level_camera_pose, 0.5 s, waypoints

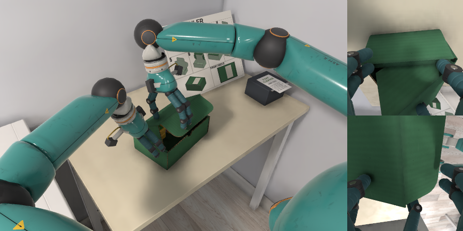R -3 464 550, 22 96 -18, 74 -29 -60, 96, tips 0 -57 146, 12 56 147, -12 56 147. L -70 528 523, 28 91 31, -68 -5 73, 88, tips 0 53 146, 12 -51 147, -12 -52 147. Base. Camera 617, 1 64 77, 100 -2 0
R499616388522596482574471440096t500500500i500500500m500500500 L483632381528591531432495573088t500500500i500500500m500500500 B500500500

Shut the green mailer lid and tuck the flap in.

R496622391514598488576482438095 L483635381528591530433496574091t500501500m500495500
